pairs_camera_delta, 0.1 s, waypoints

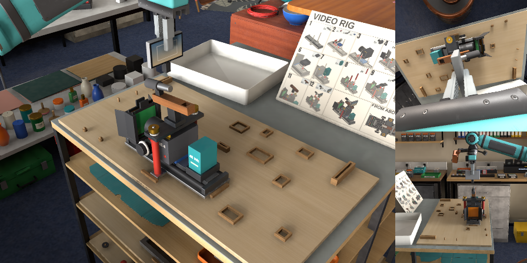R -71 -194 870, 0 82 57, -70 -41 58, 12. Base. Camera 665, -1 -82 -57

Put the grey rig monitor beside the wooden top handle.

position x=+45 y=+64 z=-23 rotation rx=-0.4 ry=+0.1 rz=-0.5 grip=-12 | base forward=+0 left=+0 turn_left=+0.0
